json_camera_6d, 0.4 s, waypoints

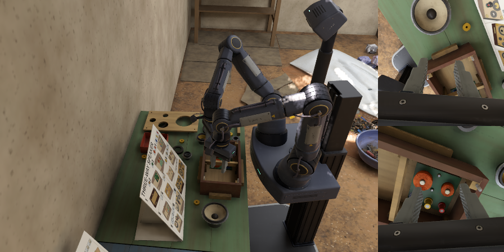R 101 70 1652, -1 80 60, -32 -57 76, 53. L 114 159 1337, -1 79 61, -80 -37 47, 38. Base. Camera 1209, 1 -79 -61
{"right": {"position": [0.101, 0.070, 1.652], "rotation": [-0.946, 0.189, -0.264, -0.325, -0.566, 0.758], "gripper": 0.053}, "left": {"position": [0.114, 0.159, 1.337], "rotation": [-0.600, 0.488, -0.634, -0.800, -0.373, 0.470], "gripper": 0.038}, "base": [0.000, 0.000, 0.000]}

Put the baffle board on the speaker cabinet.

{"right": {"position": [0.033, 0.014, 1.734], "rotation": [-0.676, 0.438, -0.592, -0.737, -0.398, 0.547], "gripper": 0.053}, "left": {"position": [0.114, 0.158, 1.337], "rotation": [-0.600, 0.487, -0.634, -0.800, -0.373, 0.470], "gripper": 0.038}, "base": [0.000, 0.000, 0.000]}
